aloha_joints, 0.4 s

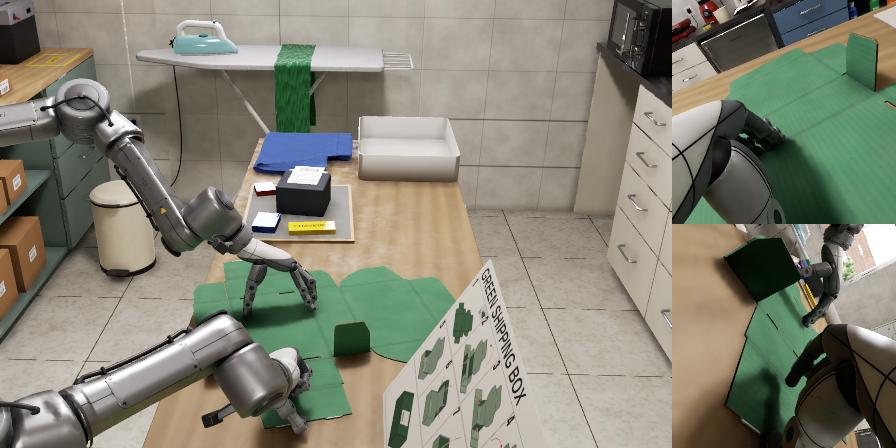R joints 59 53 -54 77 110 -44 -73, 789 -238 11, 44 14 -89, 9 98 20, 33, tips 14 15 122, 17 81 123, 7 47 80, -10 43 71. L joints 92 35 -110 82 53 -37 100, 804 40 17, 4 -20 -98, -100 -2 -3, 104, tips 9 12 132, 25 -112 135, 6 -113 135, -11 -113 131. Torso joints 669. Base. Camera 627 -1157 792, 21 87 -44, 97 -23 1
[1.607, 0.619, -1.923, 1.436, 0.930, -0.637, 1.750, 1.00, 0.009, 0.012, 0.132, 0.025, -0.112, 0.135, 0.006, -0.113, 0.135, -0.011, -0.113, 0.131, 1.027, 0.930, -0.947, 1.345, 1.914, -0.767, -1.281, 0.31, 0.014, 0.015, 0.122, 0.017, 0.081, 0.123, 0.007, 0.047, 0.080, -0.010, 0.043, 0.071, 0.669, 0.000, 0.000, 0.000]

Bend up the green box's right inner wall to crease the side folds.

[1.585, 0.614, -1.920, 1.430, 0.899, -0.630, 1.771, 0.90, 0.010, 0.006, 0.134, 0.025, -0.112, 0.135, 0.006, -0.106, 0.137, -0.011, -0.113, 0.131, 0.983, 0.933, -0.852, 1.338, 2.014, -0.788, -1.350, 0.17, 0.016, 0.025, 0.123, 0.016, 0.081, 0.124, 0.007, 0.047, 0.080, -0.010, 0.043, 0.071, 0.669, 0.000, 0.000, 0.000]
